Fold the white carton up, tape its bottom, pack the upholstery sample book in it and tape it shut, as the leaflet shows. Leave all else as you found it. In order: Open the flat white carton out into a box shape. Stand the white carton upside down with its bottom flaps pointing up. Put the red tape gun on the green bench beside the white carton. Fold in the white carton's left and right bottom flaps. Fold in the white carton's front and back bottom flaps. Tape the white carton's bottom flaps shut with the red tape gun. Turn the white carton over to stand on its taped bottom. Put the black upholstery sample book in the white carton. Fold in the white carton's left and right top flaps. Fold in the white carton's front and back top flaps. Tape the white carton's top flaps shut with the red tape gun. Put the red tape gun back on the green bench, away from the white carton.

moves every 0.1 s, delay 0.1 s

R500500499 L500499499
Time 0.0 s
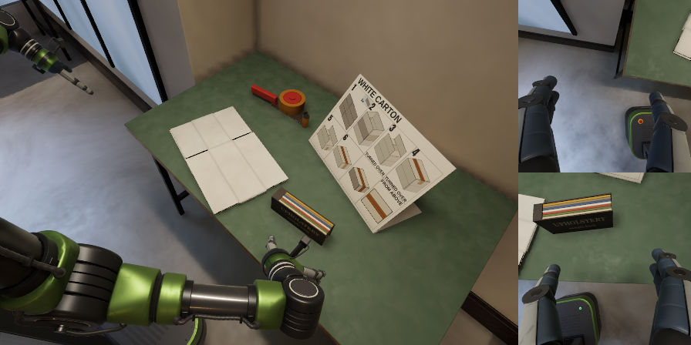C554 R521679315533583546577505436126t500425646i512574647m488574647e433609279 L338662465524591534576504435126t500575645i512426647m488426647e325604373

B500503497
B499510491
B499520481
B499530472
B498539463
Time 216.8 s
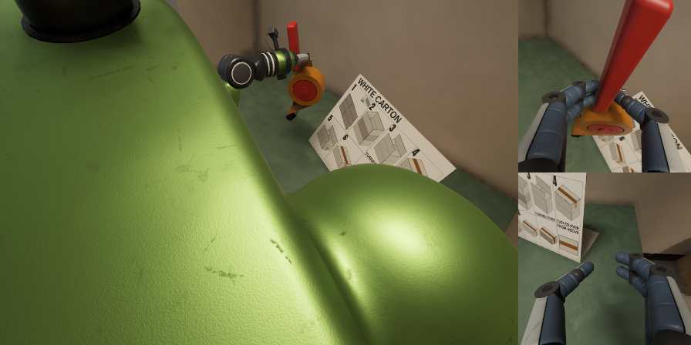C554 R587655309555560558577491437030t500476645i512523647m488523646e493659263 L523626443543544579588461473017t500517645i512485646m488481646e445661349

R500531499e497526500 L499530499e498526497
R500529499e499526500 L499528499e499526498
R499526499e500526500 L499525498e500526500
R499521499e503527500 L499519498e502526503
Re504521500 L499511498e503520504
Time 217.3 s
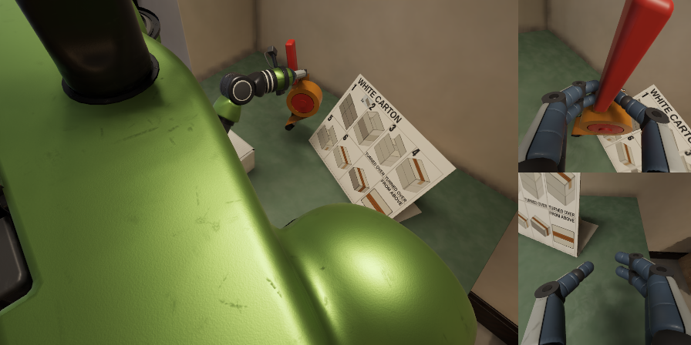C554 R587669309555560558577491437030t500476645i512523647m488523646e493672263 L523639443543544579588461473017t500517645i512485646m488481646e445675348

hold
R499500499
L499499499
hold
hold
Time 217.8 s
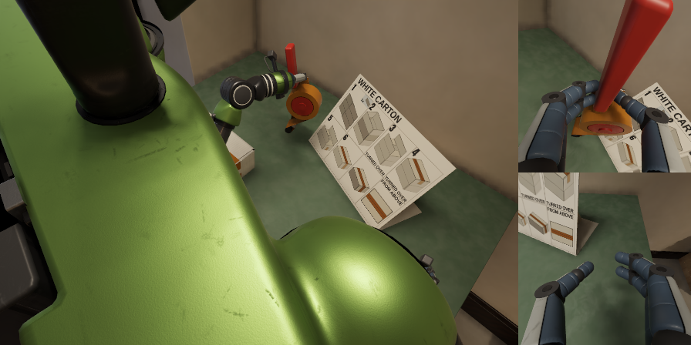C554 R587670309555560558577491437030t500476645i512523647m488523646e494675263 L523641443543544579588461473017t500517645i512485646m488481646e446677349

hold
R500496499e501496500 L499495499e500496501
R500488499e501489500 L499487499e500489501
R499479499e501481500 L499478499e501481501
R499474499e501476500 L499472499e501476502
R499474499e500474500 L499472499e500474501
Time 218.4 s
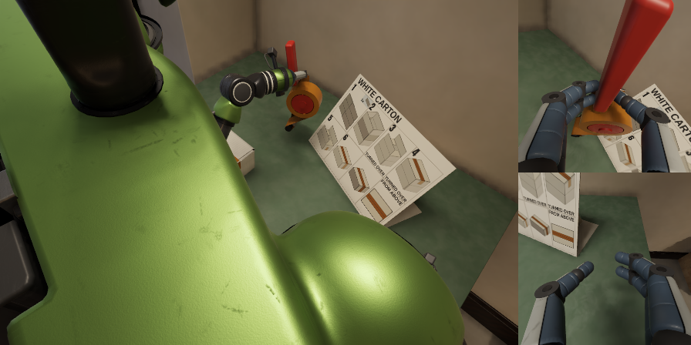C554 R587665309555560558577491437030t500476645i512523647m488523646e494670263 L523636443543544579588461473017t500517645i512485646m488481646e446672349

R499479499e499476500 L499478499e499477499
R499488499e499485500 L499487499e498485498
hold
hold
Lm500524489
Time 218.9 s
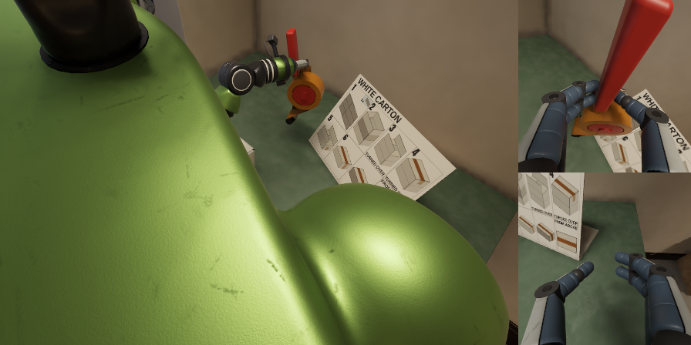C554 R587659309555560558577491437030t500476645i512523647m488523646e493664263 L523630443543544579588461474017t500517645i512485646m488481646e445666349

hold
L499498498
L500499499500499500500
L505504503498493502500
L511508508497487505500
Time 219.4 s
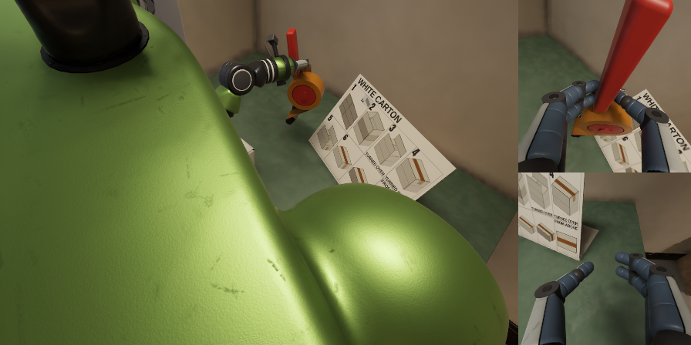C554 R587659309555560558577491437030t500476645i512523647m488523646e493664263 L524630443542544579589461474017t500517645i512485646m488482646e446666349

L515511511496482506500
L516512512496481507500
L516512511496480507500
L516512511497480507500
R499499499 L516512512497480507500
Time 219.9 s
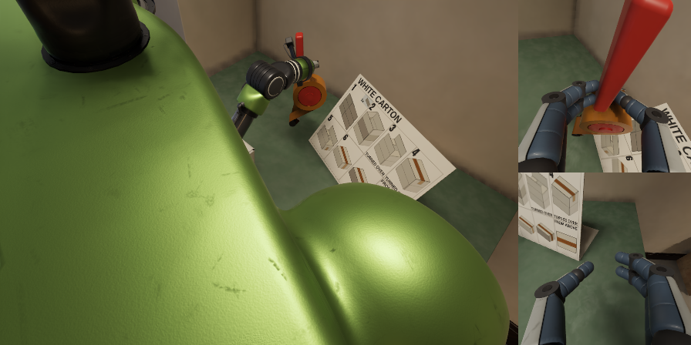C554 R587659309555560558577491437030t500476645i512523647m488523646e494664263 L530636449515552584596470501017t500517645i512485646m488482646e453666356

L516512513497480507500
L516512513496480507500
L516512512496480507500
L516512512496480507500
L516512513496480507500
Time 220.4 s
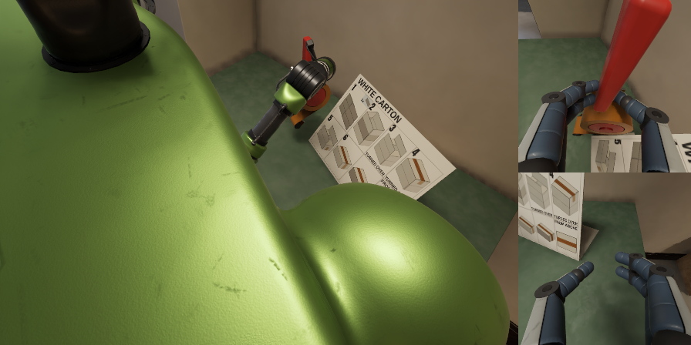C554 R587659309555560558577491437030t500476645i512523647m488523646e493664263 L536642455484557581593482531016t500517645i512485646m488482646e468662364

L516512513496480507500
L516513513496481507500
L516513513496481506500
L514514514496482505500
L506515517494485502500
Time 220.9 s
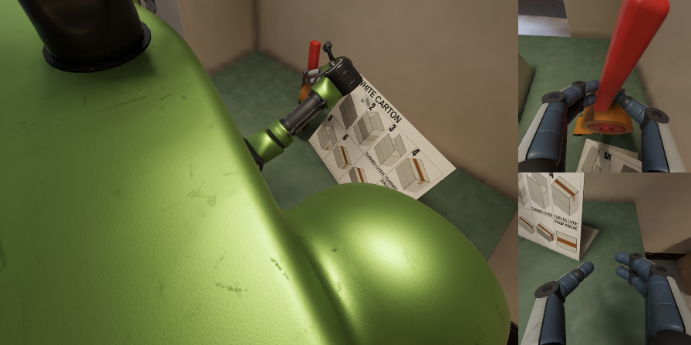C554 R587659309555560558577491437030t500476645i512523647m488523646e493664263 L543649461455558567581495559016t500517645i512485646m488482646e485655372

L496519520491490497500
L484522524487495492500
L476524527485498488500
L473521528484500486500
L472517528484500485500
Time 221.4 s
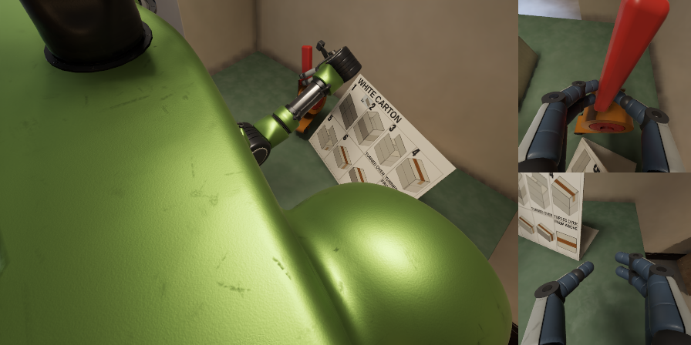C554 R587659309555560558577491437030t500476645i512523647m488523646e493664263 L538660472454574549573500568016t500517645i512485646m488482646e487650382

L472514529484500484500
L471515530484500484500
L469519531484500485500
L468523532485500485500
L469528532485500485500
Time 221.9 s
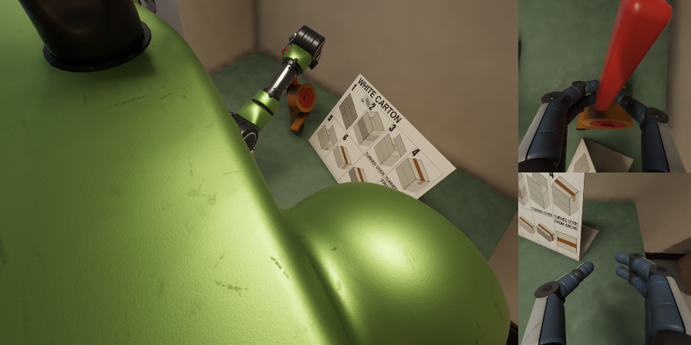C554 R587659309555560558577491437030t500476645i512523647m488523646e493664263 L525669485472592529573501569016t500517645i512485646m488482646e479649393

L471532531485500484500
L473538528484500484500
L475542525484500485500
L478544522485500485500
L480546519485500485500
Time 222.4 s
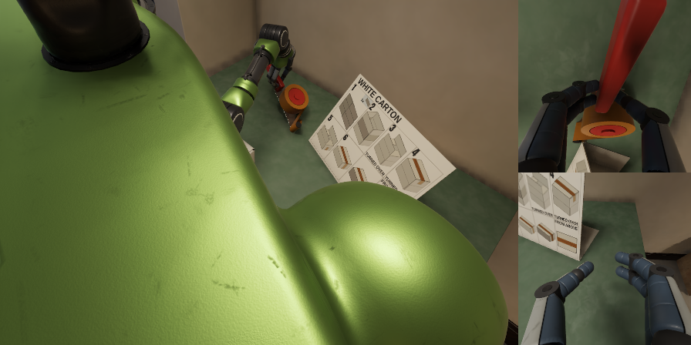C554 R587659309555560558577491437030t500476645i512523647m488523646e493664263 L514687497494600505573501568016t500518645i512485646m488484645e470644404

L483549515485500484500i500511497m500521491
L487548512486500485500
L492534507491500490500
hold
hold
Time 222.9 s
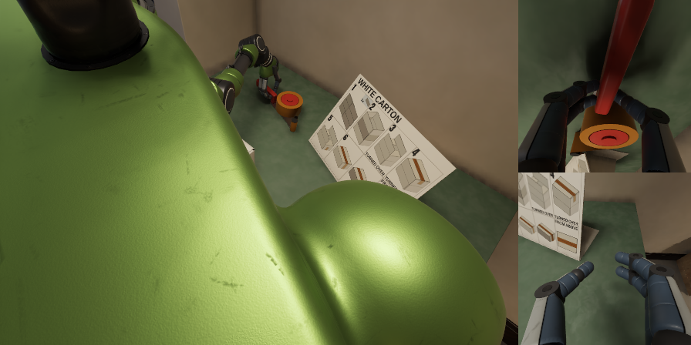C554 R587659309555560558577491437030t500476645i512523647m488523646e493664263 L510704502512598486573501568016t500518645i512485647m488484644e466635416

L500499498
hold
L500499498502499500500i500512495m500520492
L499499497501494500500
L499499495501489500500
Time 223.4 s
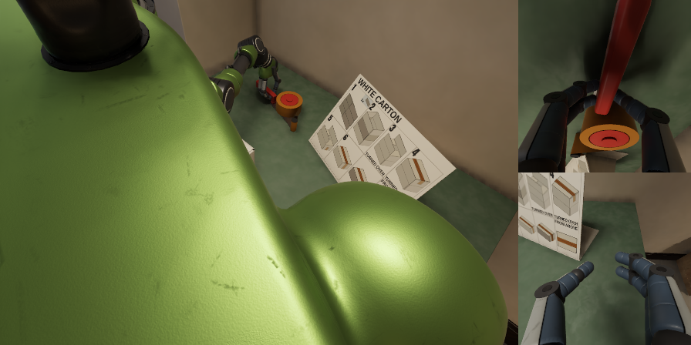C554 R587659309555560558577491437030t500476645i512523647m488523646e493664263 L510704502513598487573500568016t500518645i512485647m488483644e465636415

L499498493501485500500
L499499492501483501500
L500498492501483501500
L500499493501484501500
L500499495501489500500
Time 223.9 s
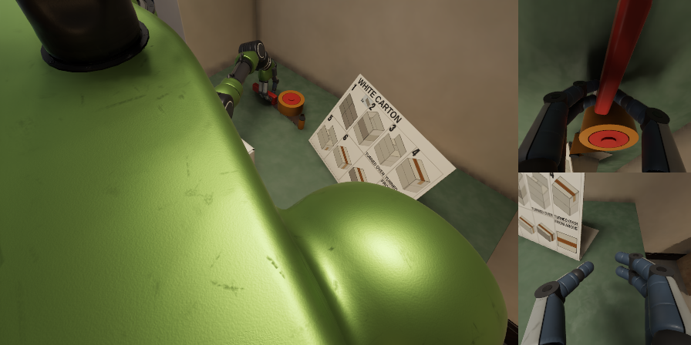C554 R587659309555560558577491437030t500476645i512523647m488523646e493664263 L509704499515598491554500584016t500518645i512485647m488483644e465644408

hold
hold
hold
L500499499500500501500t500483493i500510496m500515495
Lt500494498i500503499m500505499
Lt500501500i500499500m500499500
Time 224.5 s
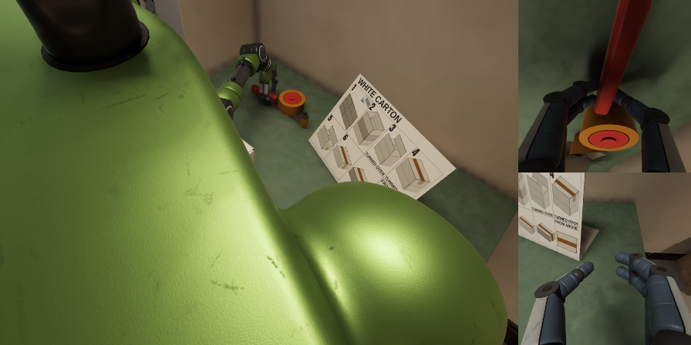C554 R587659309555560558577491437030t500476645i512523647m488523646e493664263 L509704499515598491550500586017t500518645i512485647m488483645e465644407

Lt500502500i500498500m500498500
Lt500503500i500497500m500497500
Lt500504500i500496500m500497500
Lt500512500i500485500m500487501
Lt500512500i500485499m500487501
Lm500491501
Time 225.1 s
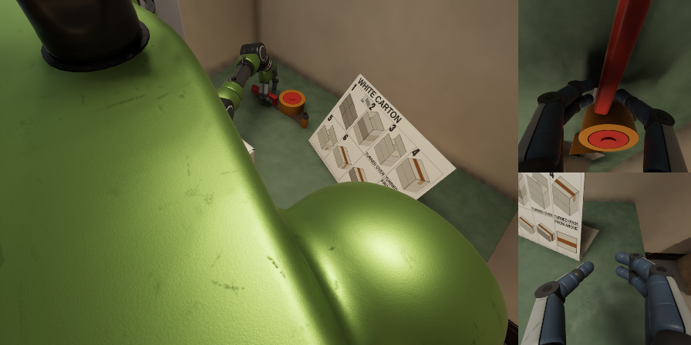C554 R587659309555560558577491437030t500476645i512523647m488523646e493664263 L509704499515598491550500587040t500530646i512473647m488472646e465644406

L499498499m500496501
Lt500502500
hold
L500496499
L500480499500502500500
L499462498500504500500t500501500i500499500m500499500
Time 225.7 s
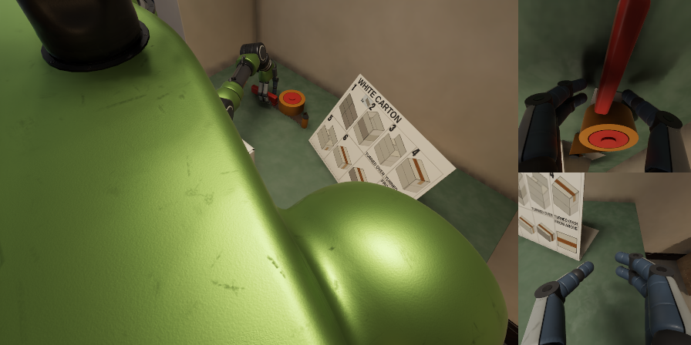C554 R587659309555560558577491437030t500476645i512523647m488523646e493664263 L509704499515598491550500587050t500534645i512467646m488467647e465644406

L497449496500508500500
L493446492500511500500t500502500i500498500m500498500
L489447489500515500500m500498500
L485448485499517500500t500503500i500497500m500497500
L483449483499519500500
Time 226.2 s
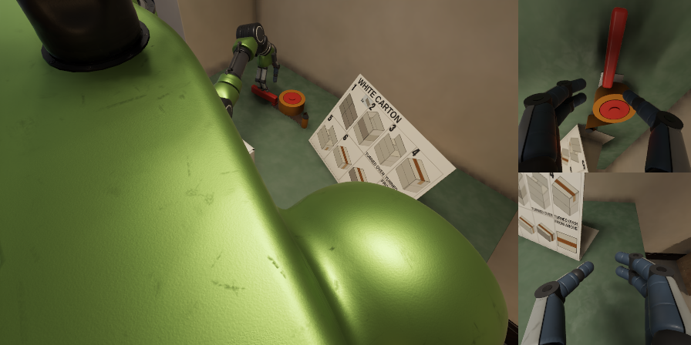C554 R587659309555560558577491437030t500476645i512523647m488523646e493664263 L508685497514599490560499580052t500535645i512466646m488466647e464644407

L482449482499521500500t500503500i500497500m500497500
L482450482499521500500
L483452484499520500500m500498500
L488466488499514500500
hold
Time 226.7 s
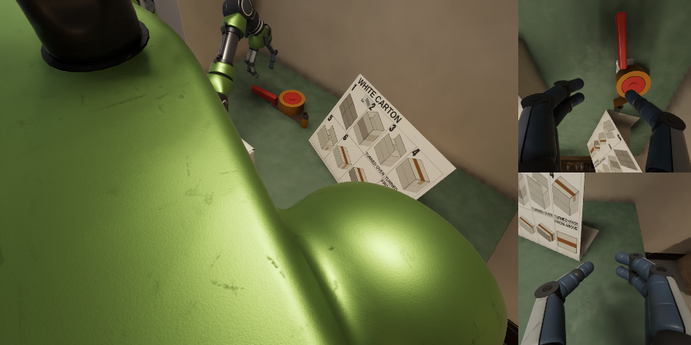C554 R587659309555560558577491437030t500476645i512523647m488523646e493664263 L500663490510599486581500559059t500539645i512463646m488463647e461642410

hold
hold
hold
hold
hold
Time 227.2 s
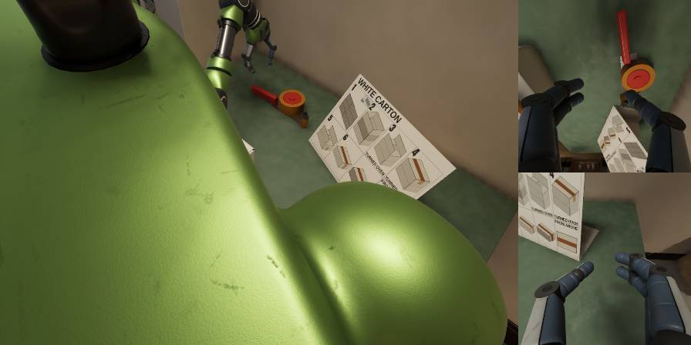C554 R587659309555560558577491437030t500476645i512523647m488523646e493664263 L499659488509598485585500553059t500539645i512462646m488462647e460641411

hold
hold
hold
hold
hold
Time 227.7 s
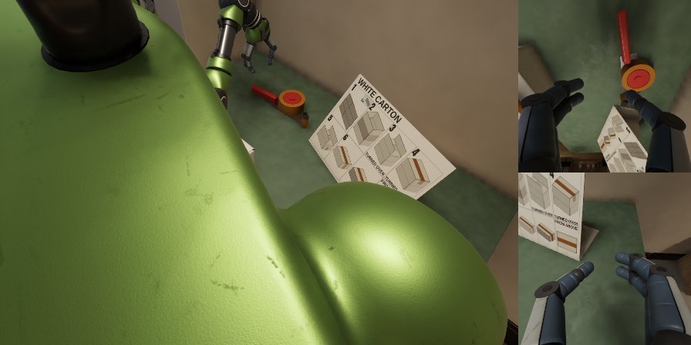C554 R587659309555560558577491437030t500476645i512523647m488523646e493664263 L499659488509598485585500553059t500539645i512462646m488462647e460641411

hold
hold
hold
hold
hold
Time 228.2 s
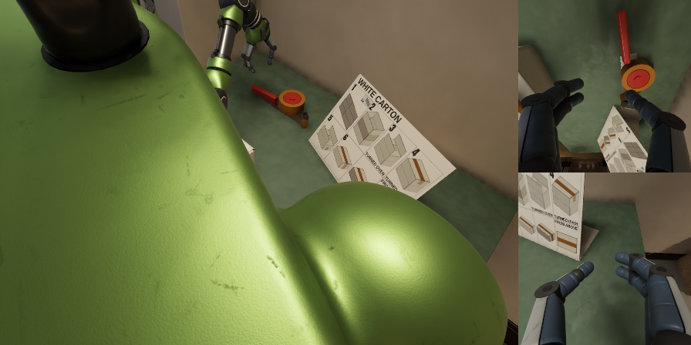C554 R587659309555560558577491437030t500476645i512523647m488523646e493664263 L499659488509598485585500553059t500539645i512462646m488462647e460641411

done
